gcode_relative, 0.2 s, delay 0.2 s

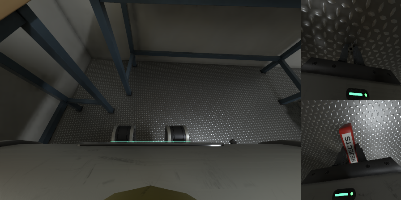R 100 -366 185, 0 0 -100, -58 -82 0, 29. L 66 379 16, 0 0 -100, 64 77 0, 17. Base. Head 0 62. Camera 104 0 877, 47 0 -88, 0 -100 0

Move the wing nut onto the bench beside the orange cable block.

T1 G91 G1 X0.0 Y0.0 Z0.0 A0.0 B0.0 C0.0 S0.0
T2 G91 G1 X-0.5 Y-0.6 Z10.2 A0.0 B0.0 C0.0 S0.0
